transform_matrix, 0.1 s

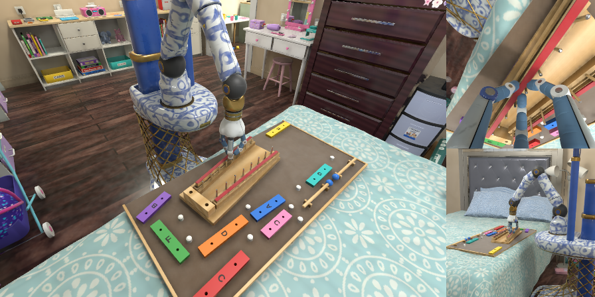R 465 -22 78, 4 -4 -100, 98 20 3, 17, tips 0 -11 148, 16 11 146, -15 12 147. Base. Camera 900 -440 597, -58 51 -64, 65 76 1
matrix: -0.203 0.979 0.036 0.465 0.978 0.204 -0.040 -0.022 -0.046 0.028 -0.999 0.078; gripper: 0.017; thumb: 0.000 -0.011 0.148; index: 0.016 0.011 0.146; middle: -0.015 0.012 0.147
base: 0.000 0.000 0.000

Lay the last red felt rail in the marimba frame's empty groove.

matrix: -0.203 0.978 0.036 0.465 0.978 0.205 -0.040 -0.021 -0.046 0.027 -0.999 0.075; gripper: 0.002; thumb: 0.000 0.010 0.137; index: 0.015 -0.003 0.143; middle: -0.012 -0.002 0.144
